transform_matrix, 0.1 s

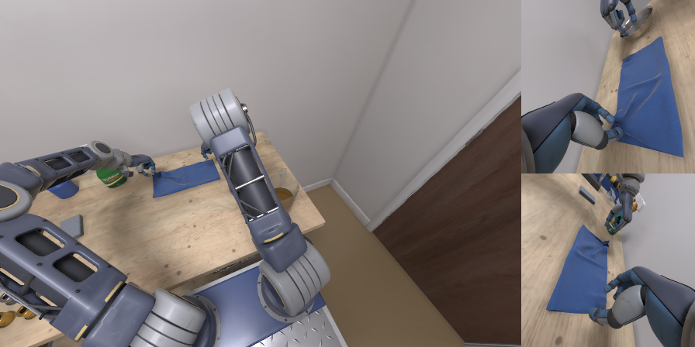R 775 -54 98, 0 0 -100, 49 87 0, 21, tips 12 16 104, 12 63 105, 5 36 62, -8 34 56. L 796 208 86, 0 -1 -100, -70 71 0, 4, tips 13 -28 103, 13 -52 104, 5 -37 62, -8 -34 55. Camera 135 -29 681, 61 -25 -75, -38 -92 0
right matrix: -0.871 0.490 -0.003 0.775 0.490 0.871 0.001 -0.054 0.004 -0.001 -1.000 0.098; gripper: 0.021; thumb: 0.012 0.016 0.104; index: 0.012 0.063 0.105; middle: 0.005 0.036 0.062; ring: -0.008 0.034 0.056
left matrix: -0.713 -0.701 -0.005 0.796 -0.701 0.713 -0.005 0.208 0.007 -0.001 -1.000 0.086; gripper: 0.004; thumb: 0.013 -0.028 0.103; index: 0.013 -0.052 0.104; middle: 0.005 -0.037 0.062; ring: -0.008 -0.034 0.055

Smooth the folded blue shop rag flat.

right matrix: -0.864 0.503 -0.003 0.765 0.503 0.864 0.001 -0.059 0.003 -0.001 -1.000 0.103; thumb: 0.013 0.016 0.104; ring: -0.008 0.034 0.055
left matrix: -0.595 -0.804 -0.002 0.798 -0.804 0.595 0.002 0.205 0.000 0.003 -1.000 0.085; gripper: 0.000; thumb: 0.014 -0.040 0.100; index: 0.015 -0.041 0.101; middle: 0.005 -0.037 0.059; ring: -0.008 -0.034 0.052
